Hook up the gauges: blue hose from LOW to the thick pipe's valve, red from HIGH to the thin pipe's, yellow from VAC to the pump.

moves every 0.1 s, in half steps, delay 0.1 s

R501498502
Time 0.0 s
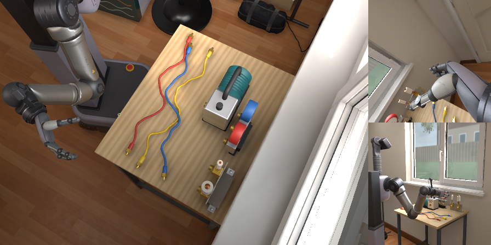C569 R425697312599505487486532406081t513490603i518589604m503590605r489590602e416747375

R501494502
R501480502e500482500
R501462502e500464500
R501444502e499448498
R501432504e497440492
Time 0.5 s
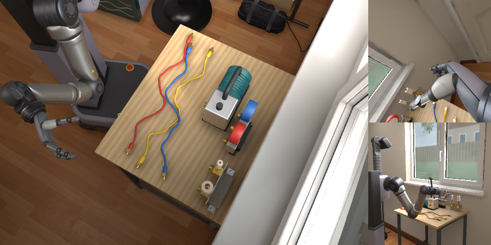C569 R425695311599505487486532406081t513490603i518589604m503590605r489590602e416745375

R501434502e497440492
R501440502e499442496
R501444502e500446500
R501448502e502446503
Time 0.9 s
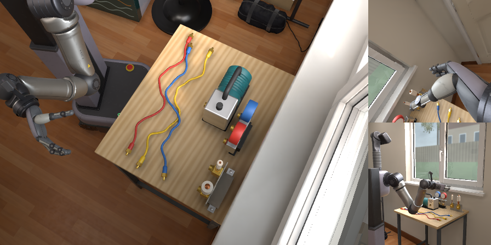C569 R425684312599505487486532406081t513490603i518589604m503590605r489590602e416735374

R502458503e504452512
hold
hold
R501496502
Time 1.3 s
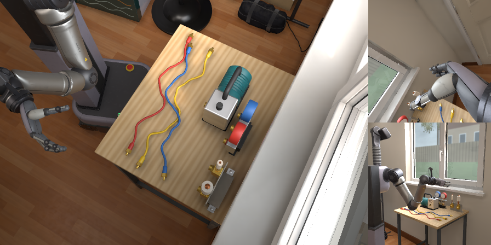C569 R425677312599505487486532406081t513490603i518589604m503590605r489590602e416727375

hold
hold
hold
hold
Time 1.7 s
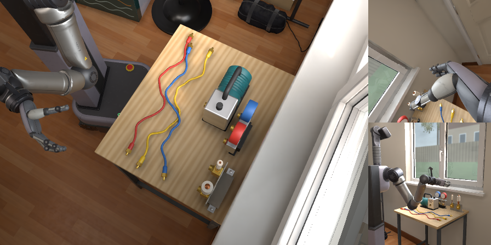C569 R425677312599505487486532406081t513490603i518589604m503590605r489590602e416727375

B498496504
B494485513
B489470525
B485456536
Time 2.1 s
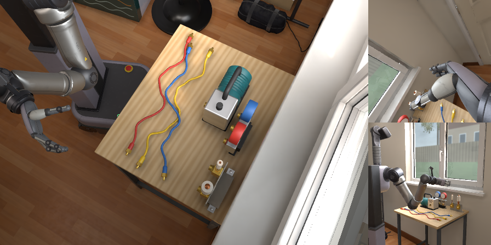C569 R427676310599505489488532406081t513490603i518589604m503590605r489590602e416727374

B482447544
B481444547
B482446546
B484453540
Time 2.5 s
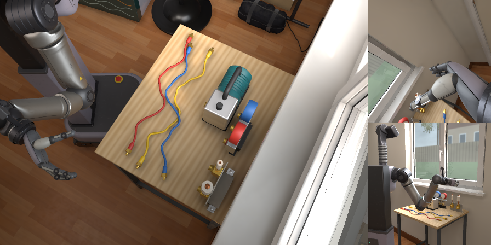C569 R433677293600505501500533405081t513490603i518589604m503590605r489590602e415727357

B487464531
B492478519
hold
hold
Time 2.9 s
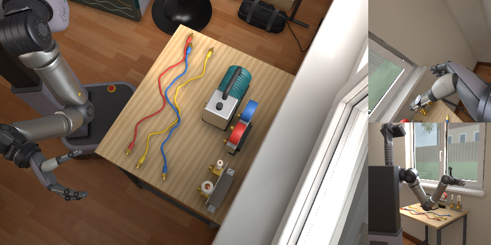C569 R439677283599504509508533406081t513490603i518589604m503590605r489590602e416727345

hold
hold
hold
hold
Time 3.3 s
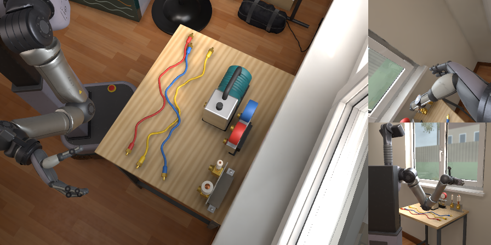C569 R439676285599505509507532406081t513490603i518589604m503590605r489590602e416727345

hold
hold
hold
R501498502499500498500
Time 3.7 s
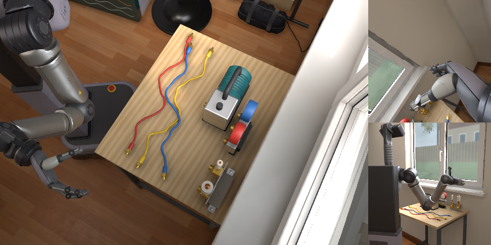C569 R439677285599505509507532406081t513490603i518589604m503590605r489590602e416727345

R503496501498498496500
R505492502499498492500e520496502
R507488501497496488500e534492503
R508486503497496482500e545488505
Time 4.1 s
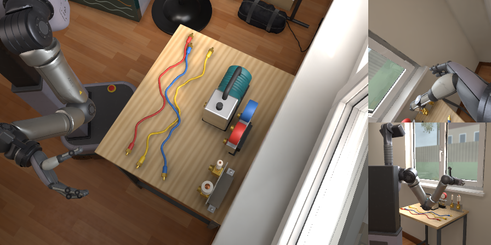C569 R439676284599503510508532406081t513490603i518589604m503590605r489590602e417727345

R510482502494494476500e553484506
R512478503495494472500e562480508
R512472503493494468500e571472509
R512468503491494463500e578462510
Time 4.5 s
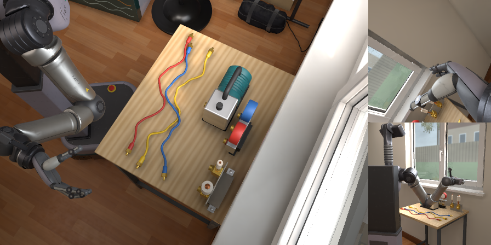C569 R441673285598489513516527405081t513490603i518589604m503590605r489590602e425724346

R512464503489492459500e583454510
R512460503488494455500e588444513
R512458503486494452500e590434512
R510454502486496447500e592422513
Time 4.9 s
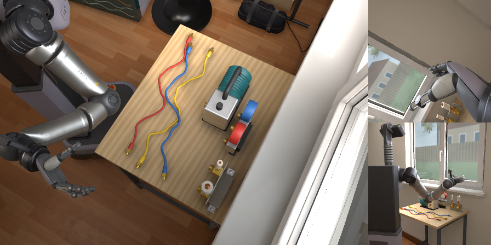C569 R443666285593467518525517405081t513490603i518589604m503590605r489590602e438717347

R506450504485498444500e590410512
R503444503483500440500e586398513
R500442504482504438500e579386512
R495438504483506435500e570378511
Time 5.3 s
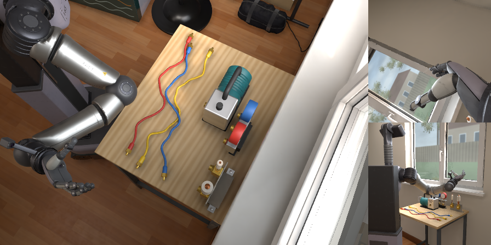C569 R444657285577441524529499404081t513490603i518589604m503590605r489590602e453704350

R491438504485508435500e561366511
R488438503484510433500e548362510
R488440503486510432500e535358511
R495446504489510429500e525356518
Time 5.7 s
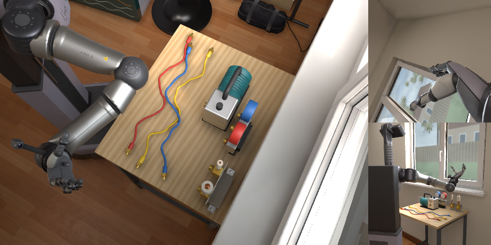C569 R442648286555421527522483404081t513490603i518589604m503590605r489590602e464682352

R504456509493510423500e514354527
R507476512501516410500e502354536
R502506514514530396500e491362541
R498542516536544385500
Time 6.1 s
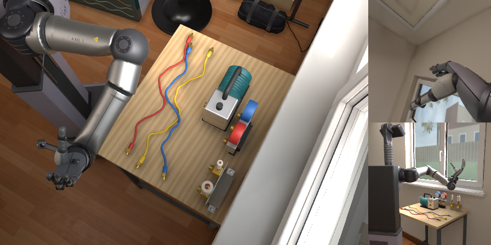C569 R440640287512405528501472404081t513490603i518589604m503590605r489590602e468658356

R503572523559548384500
R523590534577542391500e466388547
R546594546588530401500e459398546
R566590559592518411500e455408543
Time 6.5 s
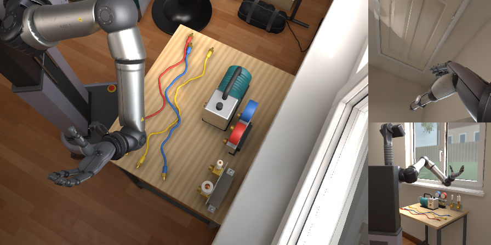C569 R439649289460408505471507404081t513490603i518589604m503590605r489590602e464637363

R584580569591506422500e451416538
R593564576586496431500e451426534
R595548581579486440500e452436529
R594534582571482448500e453444527
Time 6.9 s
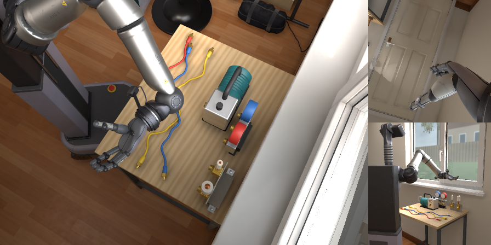C569 R453666299421449465486570430081t513490603i518589604m503590605r489590602e456623370

R584520580560480457500e457454522
R572510572548480464500e465464519
R557504558536482472500e471472514
R540500544526486480500e479480511
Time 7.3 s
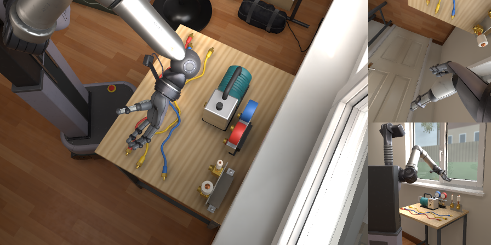C569 R465671309418482446510589455081t513490603i518589604m503590605r489590602e449615375

R525498528517492488500
hold
hold
hold
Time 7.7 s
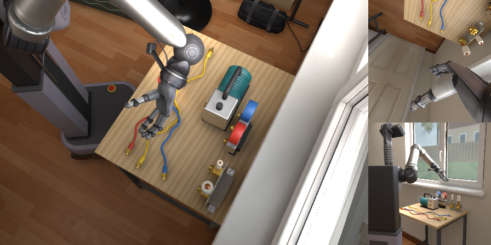C569 R471672315421496439521592467081t513490603i518589604m503590605r489590602e446612376

hold
hold
R497498503
R495496504
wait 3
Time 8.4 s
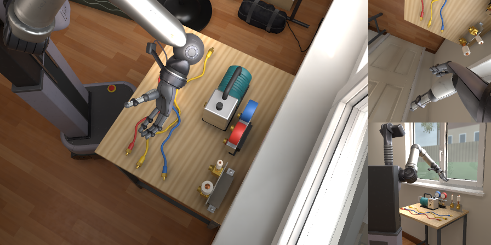C569 R471671315420496439520592467081t513490603i518589604m503590605r489590602e446612376

R499498503
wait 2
R500502504501500497500
R507516510507496495500
R519538520519492490500e503504497
R535566535534486483500e506506493
R552594556550482474500e509508490
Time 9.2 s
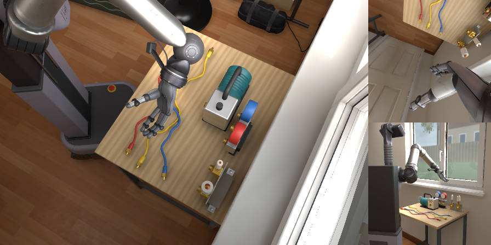C569 R472674316422500438523593471081t513490603i518589604m503590605r489590602e446612376

R571614581562478467500e511510485
R589626608573476456500e513510479
R608626637580474444500e514512477
R624616664584478432500e513514475
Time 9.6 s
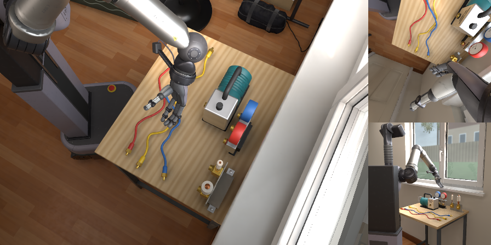C569 R483692327432533435540592505081t513490603i518589604m503590605r489590602e448614374

R639594684586484422500e513516470
R652562694583494415500e515518468
R660526686578508408500e516518465
R660492667571524407500e515520463
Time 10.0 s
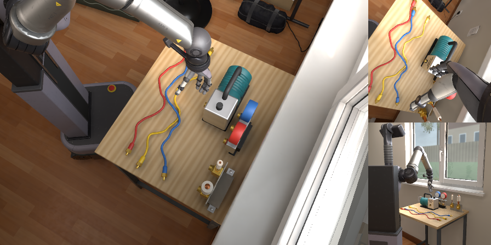C569 R506712356462582457568556548081t513490603i518589604m503590605r489590602e451616370

R652464633560542411500e514520461
R638448594549558421500e514522461
R613442552540572435500e511522460
R585448516530580453500e510522461
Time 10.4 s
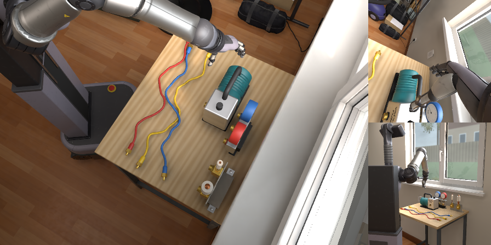C569 R530711380500600490588504547081t513490603i518589604m503590605r489590602e453620365

R554462488521584474500e508522462
R521482472515582494500e508522464
R492498466512576508500e507522466
R471510469509568520500e505518472
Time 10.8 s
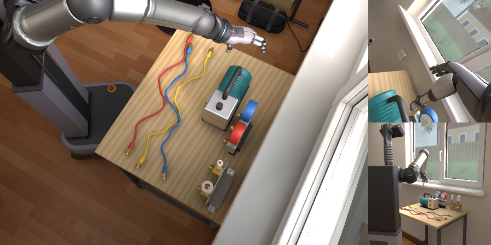C569 R546702382525597501597475497081t513490603i518589604m503590605r489590602e455623359

R458514477507558527500e504516479
R453516485506546530500e504512483
R451514493506534530500e503510486
R460510498504524524500e502508488
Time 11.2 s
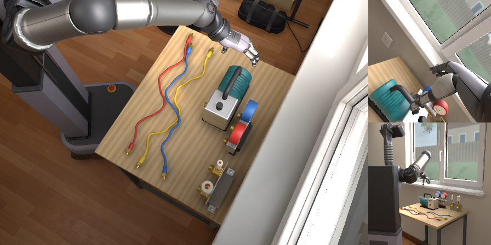C569 R541704378515599499592486464081t513490603i518589604m503590605r489590602e455626355

R470506500503516518500
hold
hold
hold
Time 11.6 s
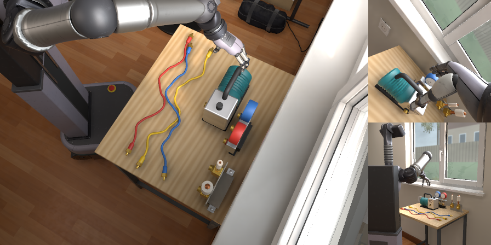C569 R534706377501600500587500451081t513490603i518589604m503590605r489590602e456627354

hold
Rt502501500i500501500
Rt523515502i501505498m500505499r500502500
Rt545540494i502519490m500516496r499509497
Rt548564477i504527482m500525492r498520490
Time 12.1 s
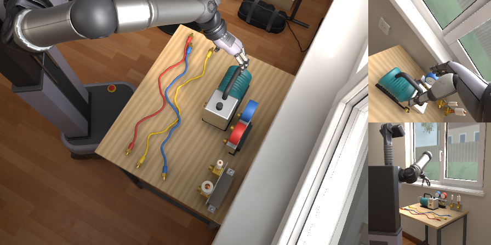C569 R534706377500600500587500451081t518492604i518590604m503591605r489591602e456627354

Rt522576462i504523482m500531484r497523486
Rt492563464i503515487m500520487r497521485
Ri501506493m500511491
Rt487515491i500503497
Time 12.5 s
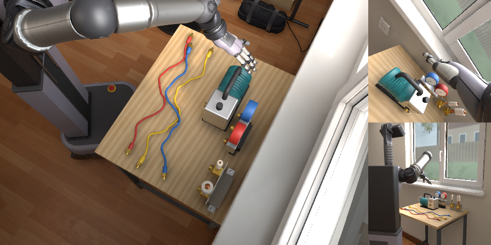C569 R534706377500600500587500451036t563570572i522616587m503623592r487615589e456627354

Rt494504499i499490506m501496503r500499500
Rt500499502i498471510m501477512r501486509
Rt501498503i498457504m501457510r502466512
Rt502497502i498464497m500454501r502457506
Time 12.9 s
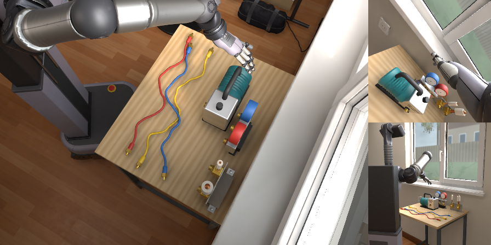C569 R534706377500600500587500451014t550585564i521605593m504618594r486616588e456627354

Rr502461495
Rt501498501i500493496
Rt503498501i500497497m500495497
Ri500498498
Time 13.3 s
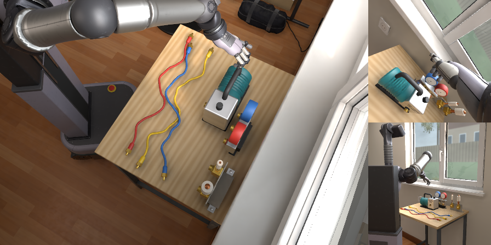C569 R534706377500600500587500451000t552582567i519569589m504573595r489567589e456627354

R502508499i500488493m500486492r501488493
R515532494
R525558487498500501500i500489494m500489493r500489493
R530578485i500498499m500498498r500498498
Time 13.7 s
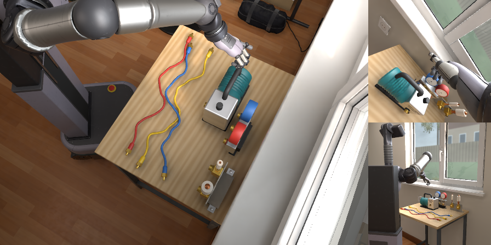C569 R535709376500600500587500451000t554581567i519558583m504560588r490556583e456628354

R529584486i500497498m500497498r500497498
R521588489i499497497m500496497r500497497
R513588495t499500500i499496497m500495496r500496497
R506592498i500496496m500495496r500496496
